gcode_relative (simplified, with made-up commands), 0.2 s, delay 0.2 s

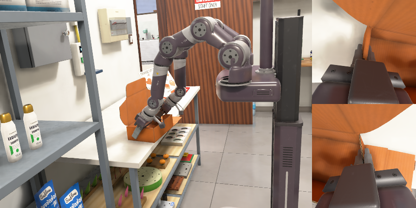R 536 -141 813, 68 16 -72, 23 -97 0, 7. L 554 107 812, 57 -7 -82, -13 -99 -1, 14. Base. Camera -28 1336 1339, 34 -90 -27, -94 -33 -9

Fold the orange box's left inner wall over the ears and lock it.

T1 G91 G1 X0.0 Y0.0 Z0.0 A0.0 B0.0 C0.0 S4.7
T2 G91 G1 X-0.1 Y0.0 Z-0.9 A0.0 B0.0 C0.0 S10.7
